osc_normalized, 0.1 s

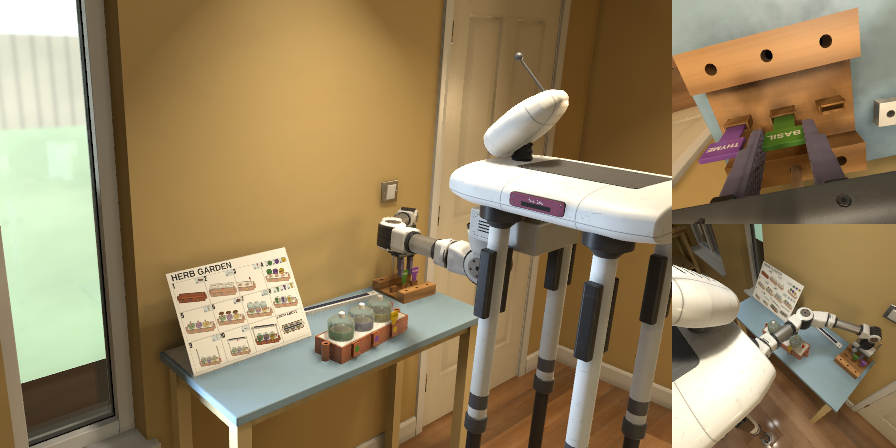R 812 -280 80, 0 0 -100, 2 100 0, 35. Base. Camera -710 1349 900, 74 -62 -28, -64 -77 3

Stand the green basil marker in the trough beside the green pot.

[0.000, 0.001, 0.082, 0.000, 0.000, 0.000, 0.55, 0.000, 0.000, 0.000]
